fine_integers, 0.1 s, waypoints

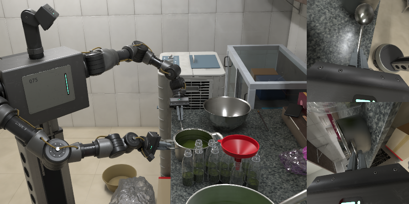R 455 376 911, 22 89 -39, -14 -36 -92, 6. L 276 647 887, 54 -44 -72, -64 -77 0, 5. Camera 1372 -499 1728, -69 59 -42, 67 75 -3
45481,37569,91113,-19508,2900,-1229,563,27562,64741,88669,25438,-9139,10262,473

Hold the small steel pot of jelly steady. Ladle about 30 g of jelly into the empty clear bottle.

45437,37494,91093,-19327,2979,-1254,8,28011,63382,96339,26647,-8204,9468,0
